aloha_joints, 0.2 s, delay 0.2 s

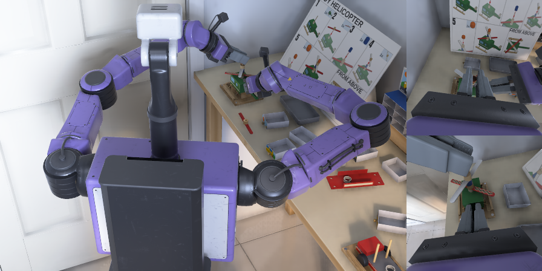R joints 124 60 59 112 69 43 22, 611 -188 58, 69 36 -63, 46 -89 0, 9. L joints 101 2 93 50 105 54 -41, 660 -162 134, 32 -78 -54, -93 -38 0, 14. Torso joints 541. Base. Camera -968 -177 1074, 79 7 -61, 8 -100 0
[1.758, 0.038, 1.617, 0.874, 1.828, 0.935, -0.715, 0.15, 2.167, 1.049, 1.035, 1.953, 1.200, 0.747, 0.382, 0.10, 0.541, 0.000, 0.000, 0.000]

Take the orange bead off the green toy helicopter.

[1.773, 0.020, 1.625, 0.835, 1.834, 0.965, -0.736, 0.00, 2.159, 1.038, 1.027, 1.944, 1.208, 0.754, 0.372, 0.00, 0.540, 0.000, 0.000, 0.000]
